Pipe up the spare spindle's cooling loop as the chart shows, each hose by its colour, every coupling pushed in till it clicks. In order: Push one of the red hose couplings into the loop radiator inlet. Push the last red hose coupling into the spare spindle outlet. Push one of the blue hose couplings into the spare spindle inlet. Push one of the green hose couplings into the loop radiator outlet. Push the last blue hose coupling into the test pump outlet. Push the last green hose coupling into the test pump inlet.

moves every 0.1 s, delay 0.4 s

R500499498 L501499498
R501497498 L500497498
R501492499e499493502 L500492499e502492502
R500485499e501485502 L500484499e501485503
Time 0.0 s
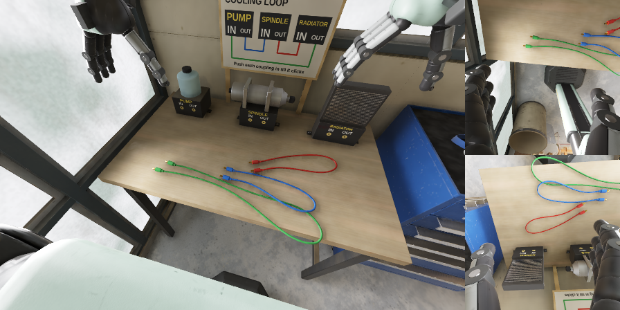C551 R575540331501600499403501525126t500425645i523574647m500574647r477574647e590475257 L450547349500600500597500475126t500576645i523426647m500426647r477426647e412478283 E514550

R500478498e499480502 L501478498e502479502
R501474498e495479502 L501474498e505477500
R501474498e494478502 L501473498e505477501
R500478498e498480502 L500478499e502479502
R500479499e499480503 L500479499e502479502
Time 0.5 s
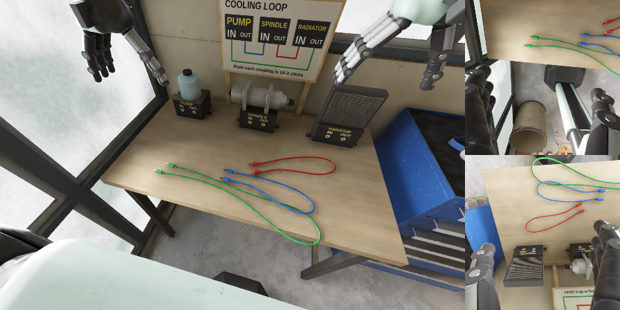C551 R575540331501600499403501525126t500425645i523574647m500574647r477574647e590475257 L450547349500600499597500475126t500576645i523426647m500426647r477426647e412478283 E514550

R500480499e500480503 L500479499e501479502
R501479498e500480502 L501478498e501480502
R501478498e499480502 L501478498e502479502
R500479498e499480502 L501478498e502479502
R500480498e500480502 L501480498e501480503
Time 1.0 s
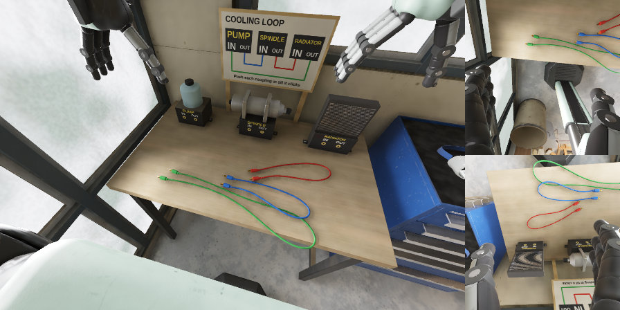C551 R575539331501600499403501525126t500425645i523574647m500574647r477574647e588475257 L450546349500600499597500475126t500576645i523426647m500426647r477426647e413478283 E514550

R501484498e504481502 L500484499e498482504
R501491499e504488503 L500490499e498488504
hold
hold
hold
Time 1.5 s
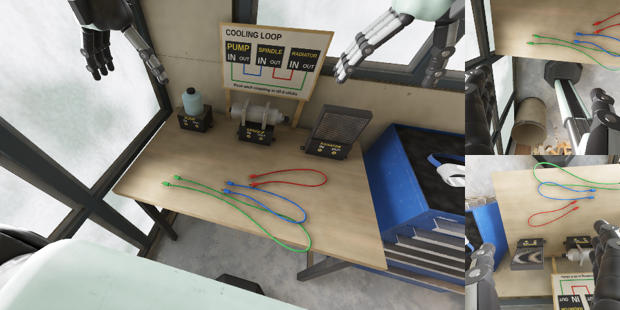C551 R575539331501600499403501525126t500425645i523574647m500574647r477574647e589475257 L450547349500600499597500475126t500576645i523426647m500426647r477426647e413478283 E514550

hold
hold
L503487492503499499500e499496489
R500499498 L506473487507498497500e496493477
L508461481509497495500e493492468
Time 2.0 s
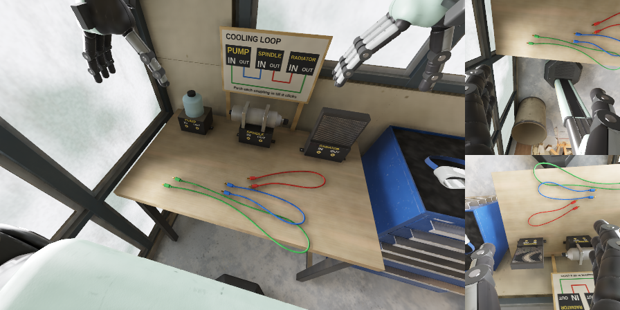C551 R575540331501600499403501525126t500425645i523574647m500574647r477574647e590475257 L450548349500600499597500475126t500576645i523426647m500426647r477426647e412478283 E514550

L509455477510495493500e492492462
L510452473512495492500e491494458
L510452471512496492500e490498457
L508454468512496492500e490501458
L507456465511496492500e490504456
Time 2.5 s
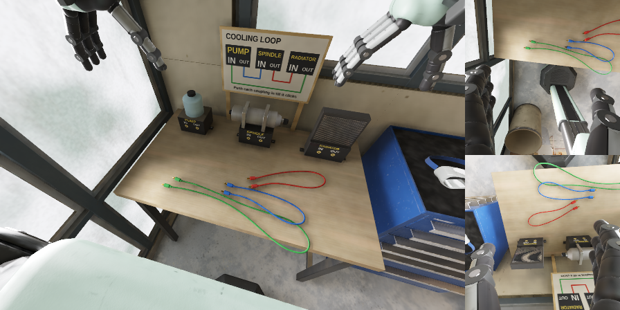C551 R575540331501600499403501525126t500425645i523574647m500574647r477574647e590475257 L453533342507599512598495480126t500576645i523426647m500426647r477426647e409475269 E514550

L506459462511496492500e490507457
L505462460511496492500
L504465457511497492500e487515461
L503468455511497492500e489517459
L502472453511497492500
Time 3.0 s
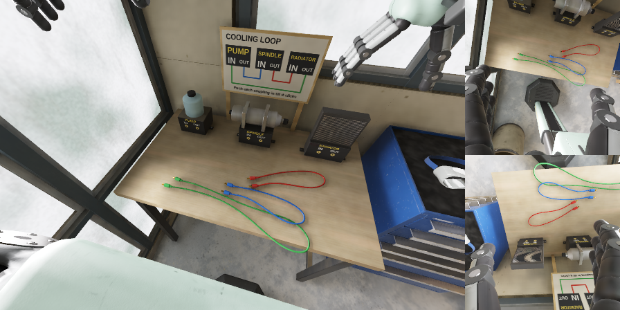C551 R575540331501600499403501525126t500425645i523574647m500574647r477574647e590475257 L457508326520591535598485486126t500576645i523426647m500426647r477426647e402477244 E514550

L502476453510497492500e489522464
L501480453510498492500e491525463
L500483452510498493500e490527468
L500487455509498493500
L500491460508498494500e492524478
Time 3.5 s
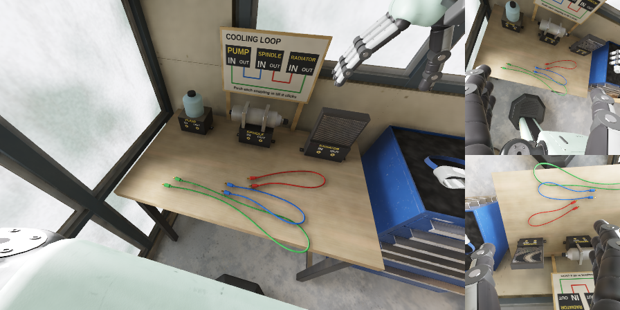C551 R575540331501600499403501525126t500425645i523574647m500574647r477574647e590475258 L459492302530578555595472487126t500576645i523426647m500426647r477426647e395487223 E514550

L499495469506499495500e496522478
L500497478505499497500
L501498488
hold
hold
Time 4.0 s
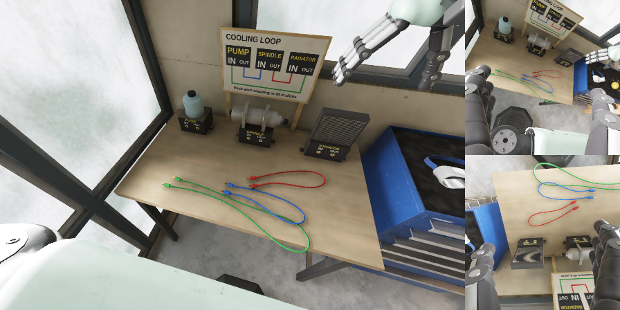C551 R575540332501600499403501525126t500425645i523574647m500574647r477574647e590475258 L459485281537563568592463485126t500576645i523426647m500426647r477426647e390502209 E514550

L500500499
hold
B502502503
B507510512
B514520524
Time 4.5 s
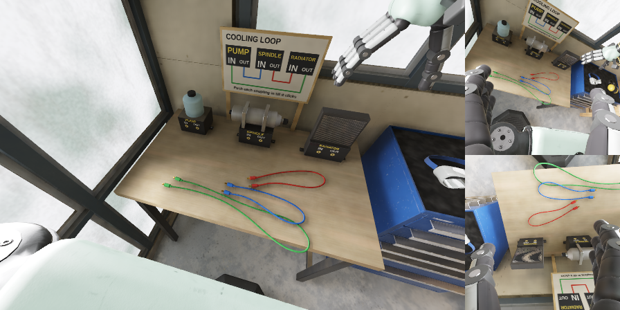C551 R575540332501600499403501525126t500425645i523574647m500574647r477574647e589475258 L458485278537562569591462485126t500576645i523426647m500426647r477426647e390503207 E514550

B520530535
B526539546
B530546554
B533551560
B534554563
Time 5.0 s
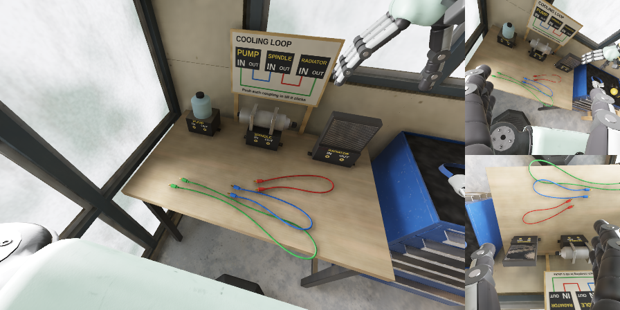C550 R575540332500600500403500525126t500425645i523574647m500574647r477574647e587475260 L458484278536562570592463485126t500576645i523426647m500426647r477426647e388504209 E514550

B533552562
B531549559
B529545554
B526539546
B521531536
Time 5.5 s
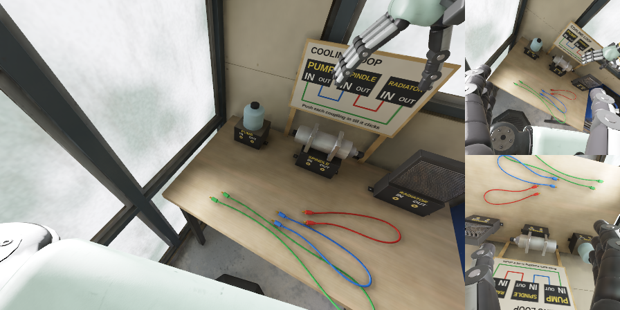C551 R575540331501600499403501525126t500425645i523574647m500574647r477574647e590475257 L458485278537562569591462485126t500576645i523426647m500426647r477426647e390503205 E514550

L504499498500500500500 B514520525
B507510512
hold
hold
hold
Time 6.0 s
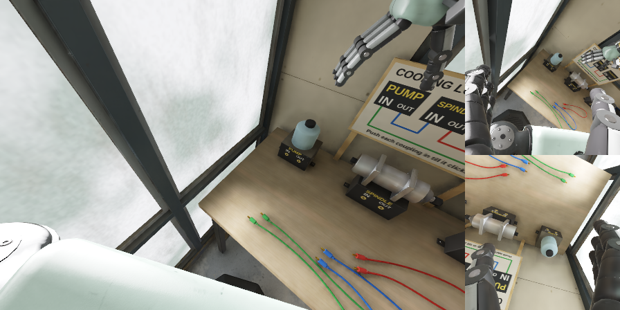C551 R576540331501600499403502525126t500425645i523574647m500574647r477574647e592475256 L459485278537562569591462485126t500576645i523426647m500426647r477426647e392503205 E514550

hold
hold
hold
hold
hold
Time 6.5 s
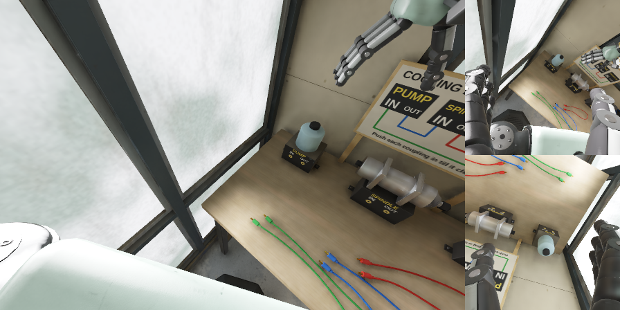C550 R575540332500600499403501525126t500425645i523574647m500574647r477574647e589475259 L459484278537562570591462485126t500576645i523426647m500426647r477426647e389504208 E514550

hold
L502499497
E489500
E464499
E430498
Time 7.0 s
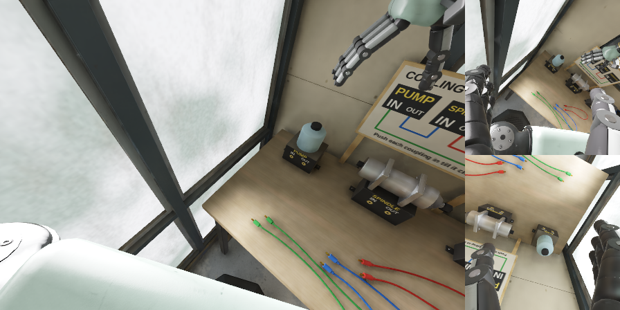C551 R575540332501600499403501525126t500425645i523574647m500574647r477574647e590475258 L458485278537562569591462485126t500576645i523426647m500426647r477426647e390503207 E514550

E399497
E378496
E370496
E379496
E403497
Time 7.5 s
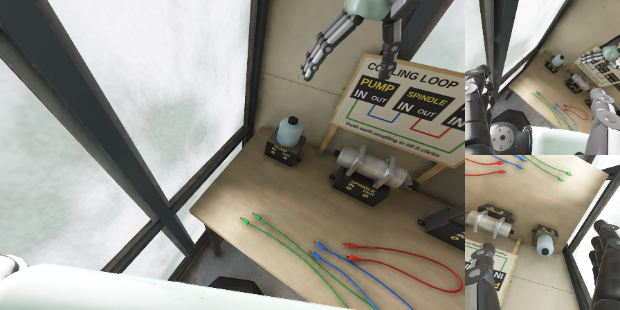C550 R549540345501600499400501501126t500425645i523574647m500574647r477574647e581475277 L449485266520562576592462507126t500576645i523426647m500426647r477426647e399503180 E501550

E438498
hold
hold
hold
hold
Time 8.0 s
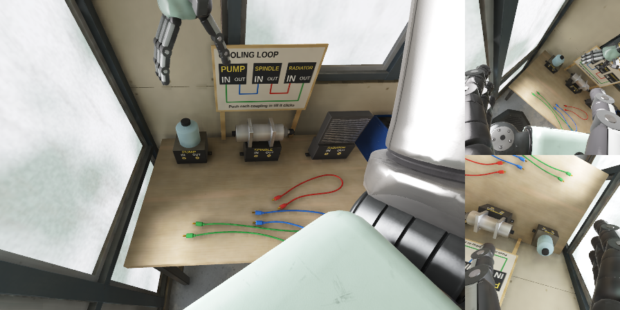C549 R478541350501600500416501445126t500425645i523574647m500574647r477574647e542476311 L439485228473562574573462558126t500576645i523426647m500426647r477426647e446504129 E466549

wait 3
Ri500504499r500504499
Ri500512494r500512494
Ri500518490r500518490
Ri500517490r500517490
Ri500513491r500513491
Ri500511492r500511492
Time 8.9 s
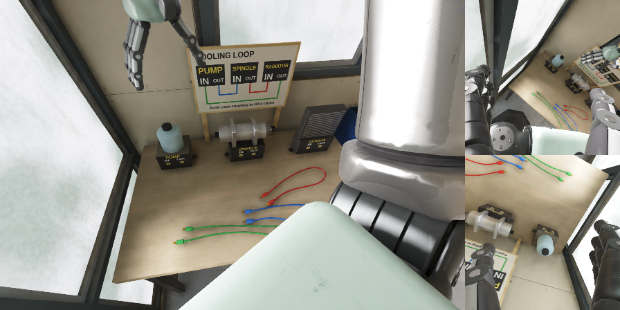C549 R473541349501600500419501442126t500425645i523576646m500574647r477576646e538476313 L439485225470562573570462561126t500576645i523426647m500426647r477426647e450504127 E464549

Ri500508493r500509493
Ri500506495
R502500499t500501500m500499500
R505506499t500505500m500496500
R510514499t500508500m500492500e516501505
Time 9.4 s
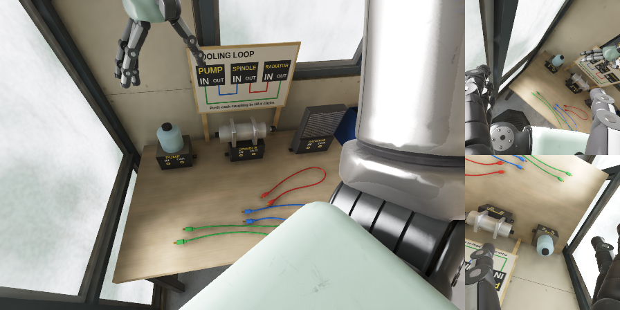C549 R473541349501600500419501442126t500424645i523598632m500574647r477599632e538476313 L439485225470562573570462561126t500576645i523426647m500426647r477426647e450504127 E464549

R517522500500496501500t500510500m500491500e526503509
R521528500501491502500t500510500m500490500e534508516
R526537499502486503500t500509500m500490500e543517526
R531546500503482504500t500507499m500489499
R534551500503479505500t500506499m500489499
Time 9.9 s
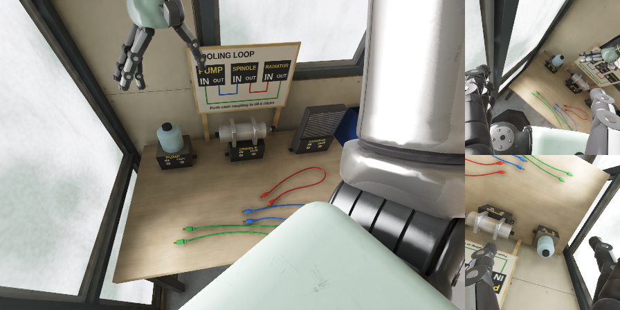C549 R475545349501600500419501441119t500431645i523603629m500567647r477602629e545476315 L439485225470562573570462561126t500576645i523426647m500426647r477426647e451504127 E464549

R535553499502478505500t500506500m500489500e551538527
R536554499502478505500t500507500m500490498e550548528
R535553500502478506500t500508500m500489493e549552523
R535553500501478506500t500509500m500489489e548555517
R536555499501478505500t500509498m500490487e547558510
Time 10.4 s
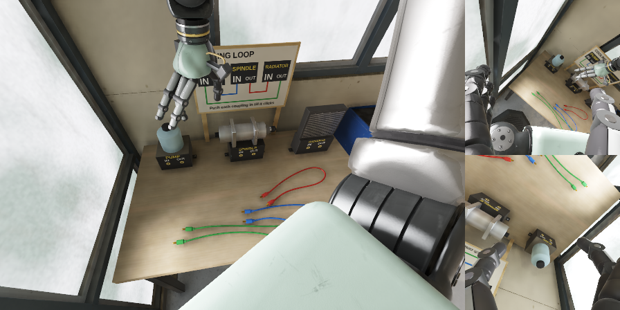C549 R490569349494600504442500418091t500442645i523603629m500551646r477602629e571491330 L439485225470562573570462561126t500576645i523426647m500426647r477426647e450504126 E464549

R536555499501478505500t500509495m500490491e546561503
R536554500500478505500t500509492m500490495e543564497
R536554500500478505500t500509489m500490498e538564490
R535554500500478505500t500509488m500494500e535557483
R535554500499477505500t500509491m500495500e529544480
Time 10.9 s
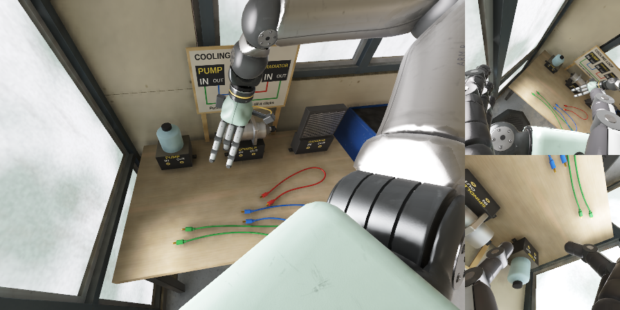C549 R509599349482598500481497402062t500453644i523603629m500533634r477602629e596522337 L439485225470562573570462561126t500576645i523426647m500426647r477426647e450504126 E464549

R535554501498477505500t500508495m500496500
R534553501498478504500t500507499
R532552500499479504500t500506501
R527550500499480504500t500507501
R520545501498482503500t500503500i500499501m500497499r500499500e492504509 Le500499500
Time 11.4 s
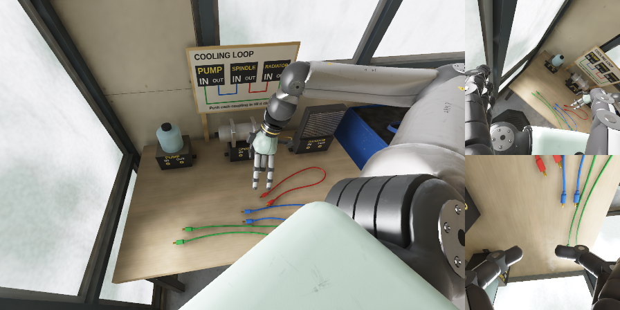C549 R528629349475596488524494403036t500468629i523603629m500522631r477602629e614549329 L439485225470562573570462561126t500576645i523426647m500426647r477426647e450504126 E464549

R513539501498486502500t500500499i500500501m500501500r500500499
R508537500498488501500t500502500m500501500r500501500
R503527499500493501500t500502499i500499501m500498499r500501500
R500517499t500501500i500499500m500501500
R500509498t500502500i500502498m500501500
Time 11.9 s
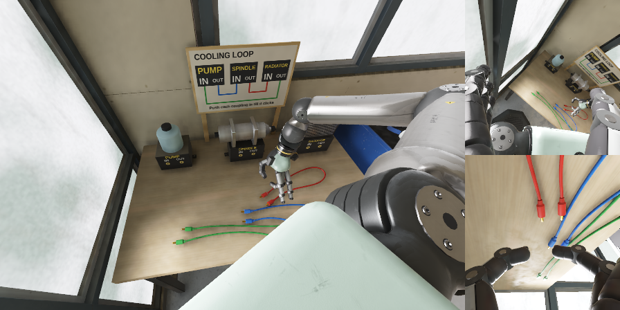C549 R542655350474593474557493418024t500476629i523602629m500518630r477602630e612553330 L439485225470562573570462561126t500576645i523426647m500426647r477426647e449504127 E464549

R500502499
hold
hold
hold
hold
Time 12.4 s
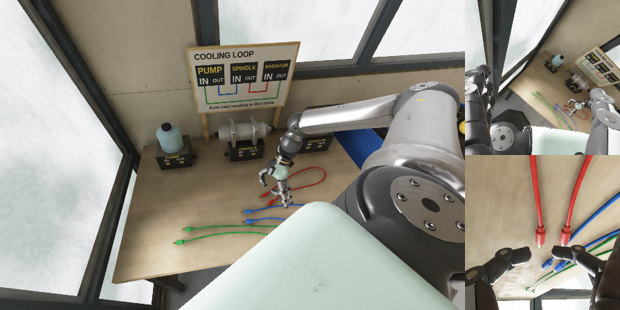C549 R544667349475592471564493424024t500478629i523600632m500519630r477603629e608554334 L439485225470562573570462561126t500576645i523426647m500426647r477426647e450504126 E464549

hold
R499498498
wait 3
R500500499499500500500
R499502499498500500500
R498504498498500500500
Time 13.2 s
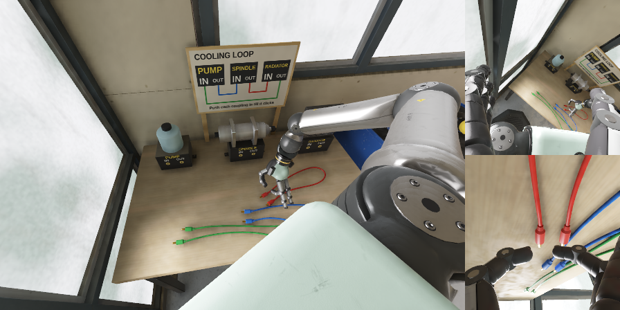C549 R543667349475593471564494424023t500479629i523601631m500520630r477602629e608554334 L439485225470562573570462561126t500576645i523426647m500426647r477426647e450504126 E464549

R498505498497499501500
R498504499497499501500e495506503
R498504499497500500500e495505503
R499504498498500500500
R498504499498499501500
R499504499497499501500
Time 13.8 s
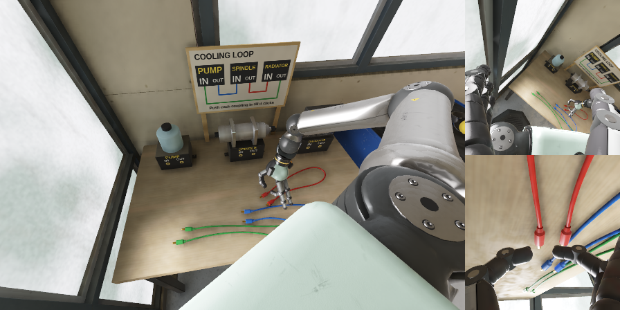C549 R543669349475591467565491424023t500479629i523601631m500520630r477602629e606556336 L439485225470562573570462561126t500576645i523426647m500426647r477426647e450504126 E464549

R499504499497499501500
R498504499498500500500
R499504499499500500500
R500504499
R500504499
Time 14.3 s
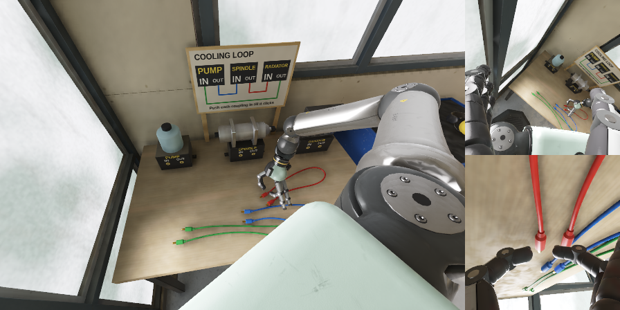C549 R542672349474589462566487426023t500479629i523601631m500520630r477602629e603557338 L439485225470562573570462561126t500576645i523426647m500426647r477426647e450504126 E464549

R500504499
R500504499
R499503499
R498501500
R498500501
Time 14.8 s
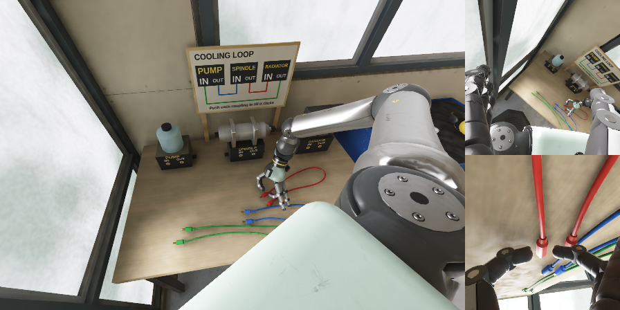C549 R542674348474588461566486426023t500479629i523601631m500520630r477602629e601558339 L439485225470562573570462561126t500576645i523426647m500426647r477426647e450504126 E464549

R499500502
R499501502
R498501501
R498501501
R499501499
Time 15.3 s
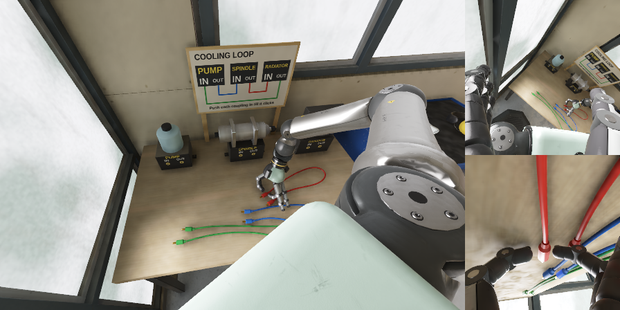C549 R541676349474588461566486426023t500479629i523601631m500520630r477602629e600559340 L439485225470562573570462561126t500576645i523426647m500426647r477426647e450504126 E464549

R500502498
R501502498
R500499499
Ri500503497
Rt500499501
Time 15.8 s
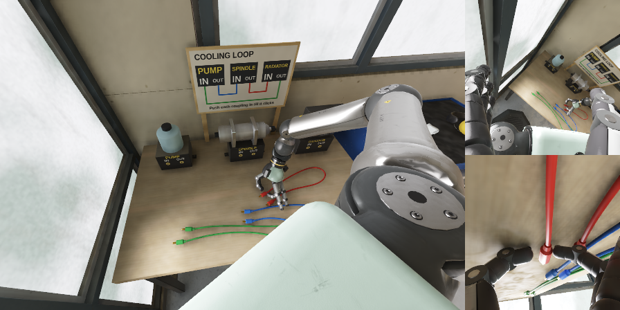C549 R541677350474588461566487426023t500479628i523601631m500520630r477602629e599559341 L439485225470562573570462561126t500576645i523426647m500426647r477426647e450504126 E464549

hold
hold
hold
hold
R503500496500503500500t500502500i500502498m500498500
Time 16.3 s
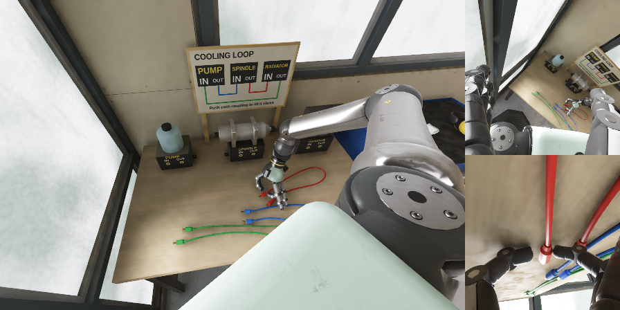C549 R541677350474588461566487426023t500479629i523601631m500520630r477602629e599559341 L439485225470562573570462561126t500576645i523426647m500426647r477426647e450504126 E464549

R504500494500505500500t500504500m500495500
R504500495
Rt500504500i500502498m500495500
R500500499m500495500
Rt500503500m500495500
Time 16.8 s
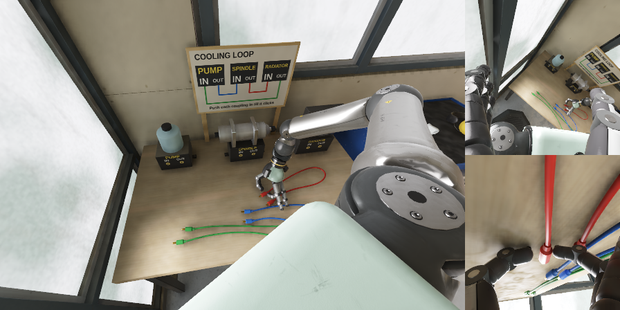C549 R542677349473588461564486424022t500480629i523601631m500519630r477602629e601559339 L439485225470562573570462561126t500576645i523426647m500426647r477426647e450504126 E464549

Rt500498500m500499500
Rt500503498i500501499m500492496r500499501
Rt500508495i500498502m500485490r500496504
Rt500511494i500495504m500483489r500493506
Rt500507496i500493506m500489494r500493506
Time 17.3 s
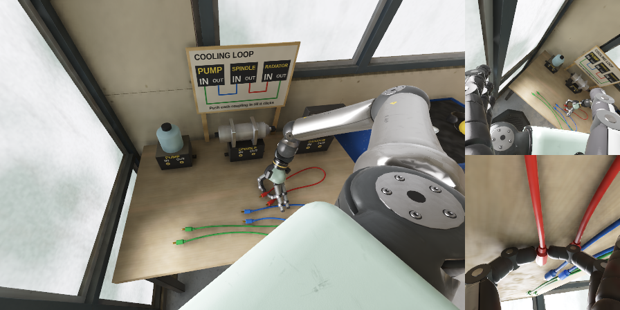C549 R542677349472588462563487423012t500484629i523600631m500513631r477602629e601559339 L439485225470562573570462561126t500576645i523426647m500426647r477426647e450504126 E464549

Rt500506497i500493505m500492496r500493505
Rt500509496i500494504m500487493r500493505
Rt500510495m500485492
R498500500t500512494i500496503m500483490r500494504
Rt500513492m500480488
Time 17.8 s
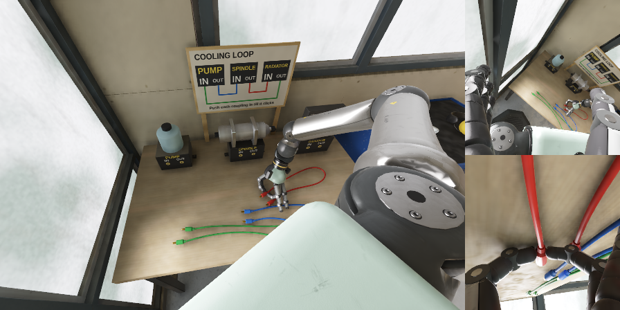C549 R542677349472588462563486423010t500484628i523595636m500512629r477596635e601559339 L439485225470562573570462561126t500576645i523426647m500426647r477426647e450504126 E464549

Rt500515491m500478486
Rr500498501
hold
Rm500477485r500498501
hold
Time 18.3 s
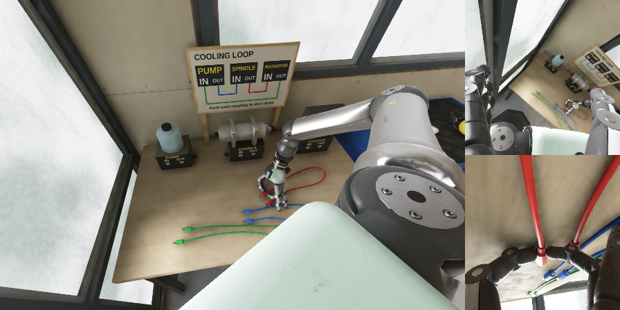C549 R542677349473588461563486423010t500484629i523592638m500512630r477587641e601559339 L439485225470562573570462561126t500576645i523426647m500426647r477426647e450504127 E464549

Rr500498501
hold
Ri500504497r500506496
Ri500511491r500512492
Rr500513491
Ri500505495r500512491
Ri500501499r500510492
Ri500498501
